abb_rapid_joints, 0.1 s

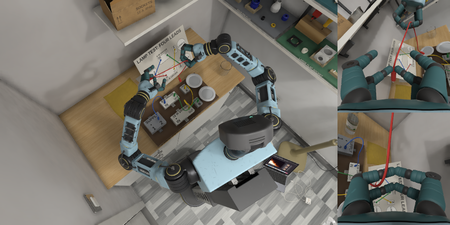R joints 76 42 -47 98 93 -65 25, 564 -57 433, 41 76 -51, 70 9 71, 0, tips 19 -3 110, 19 8 111, -19 6 111, -19 -5 110. L joints 49 34 -10 123 71 -77 53, 511 109 474, 63 -72 -30, -70 -34 -63, 66, tips 19 41 131, 19 -41 131, -19 -9 127, -19 9 127. Torso joints 824. Base. Camera 61 284 1260, 31 -17 -94, -47 -88 0
T_ROB_R: MoveAbsJ [76.2,41.6,-47.5,98.2,93.3,-65.2,25.1], vmax, fine, tool0;
T_ROB_R: g_MoveTo 0.0;
T_ROB_R: Set_thumb [18.6,-3.0,110.2];
T_ROB_R: Set_index [18.6,7.6,110.9];
T_ROB_R: Set_middle [-18.6,6.1,110.8];
T_ROB_R: Set_ring [-18.6,-4.6,110.4];
T_ROB_L: MoveAbsJ [48.7,34.2,-10.1,122.9,71.0,-77.4,53.3], vmax, fine, tool0;
T_ROB_L: g_MoveTo 66.1;
T_ROB_L: Set_thumb [18.6,41.1,130.6];
T_ROB_L: Set_index [18.6,-41.2,131.0];
T_ROB_L: Set_middle [-18.6,-8.7,126.5];
T_ROB_L: Set_ring [-18.6,8.9,126.7];
Set_torso [824.5];
Set_base [0.0,0.0,0.0];

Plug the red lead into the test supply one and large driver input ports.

T_ROB_R: MoveAbsJ [72.4,43.9,-48.3,104.1,88.9,-60.0,41.8], vmax, fine, tool0;
T_ROB_R: Set_thumb [18.6,2.7,106.1];
T_ROB_R: Set_index [18.6,-1.8,104.1];
T_ROB_R: Set_middle [-18.6,-2.3,104.5];
T_ROB_R: Set_ring [-18.6,4.1,104.1];
T_ROB_L: MoveAbsJ [60.8,35.0,-13.4,116.5,74.7,-80.8,37.7], vmax, fine, tool0;
T_ROB_L: g_MoveTo 66.3;
T_ROB_L: Set_thumb [18.6,40.6,130.4];
T_ROB_L: Set_index [18.6,-41.0,130.7];
T_ROB_L: Set_middle [-18.6,4.0,119.2];
T_ROB_L: Set_ring [-18.6,-5.2,119.6];
Set_base [-0.2,0.1,0.0];
